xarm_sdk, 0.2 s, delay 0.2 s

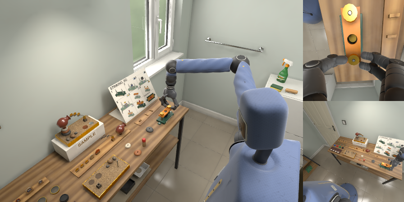R 679 -575 72, 0 0 -100, 99 -16 0, 31, tips 0 -27 159, 15 27 160, -15 26 160. Base. Camera 120 515 995, 45 -68 -58, -83 -55 0
arm.set_servo_cartesian([678.7, -575.4, 72.1, -179.9, -0.2, 81.0])
arm.set_gripper_position(175)
arm.move_thumb(0.0, -27.1, 158.7)
arm.move_index(15.2, 27.3, 160.1)
arm.move_middle(-15.2, 26.0, 160.1)
base.move(0.0, 0.0, 0.0)

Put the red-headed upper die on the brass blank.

arm.set_servo_cartesian([678.6, -569.3, 92.3, -181.2, 0.1, 82.5])
arm.set_gripper_position(169)
arm.move_thumb(0.0, -26.9, 158.8)
arm.move_index(15.2, 25.5, 159.9)
arm.move_middle(-15.2, 25.3, 160.2)
